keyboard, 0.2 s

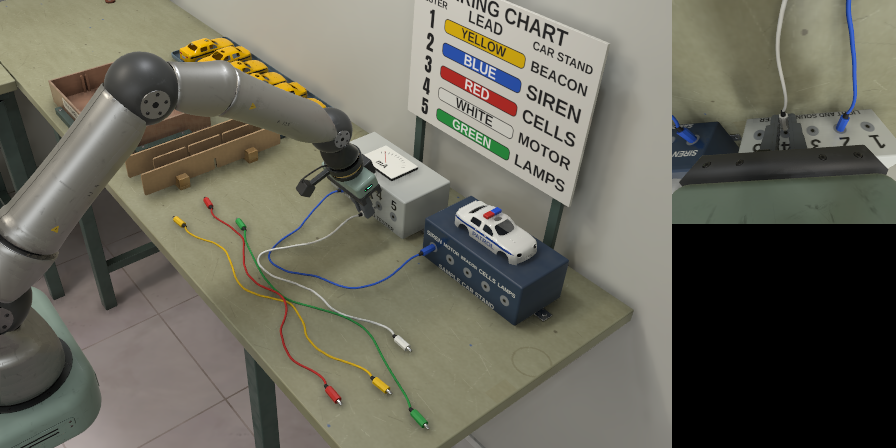R 54 869 1145, 30 93 23, -60 0 80, 12. Camera 919, 0 62 78, 100 0 0

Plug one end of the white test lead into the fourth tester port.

> d5 f1 w4 x12
